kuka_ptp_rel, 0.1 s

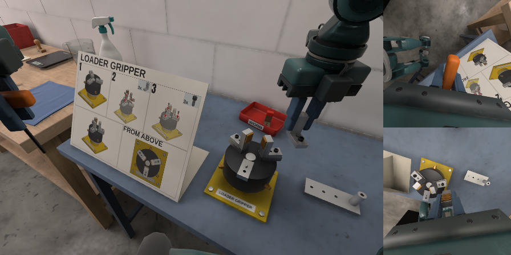R joints 123 65 -100 122 112 -100 65, 352 -266 223, 0 0 -100, -13 -99 0, 22. L joints 136 50 -112 110 122 -94 143, 387 217 272, 0 -1 -100, 100 -3 0, 18. Torso joints 380. Base. Head -10 41. Camera 112 -14 456, 74 -13 -66, -17 -99 0

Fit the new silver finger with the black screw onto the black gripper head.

R: PTP_REL {A1 0.62, A2 -3.17, A3 -0.61, A4 0.44, A5 0.96, A6 2.10, A7 10.59}
R: GRIP(0.0)
L: PTP_REL {A1 0.03, A2 -0.02, A3 0.02, A4 0.04, A5 0.02, A6 -0.01, A7 0.05}
L: GRIP(0.3)
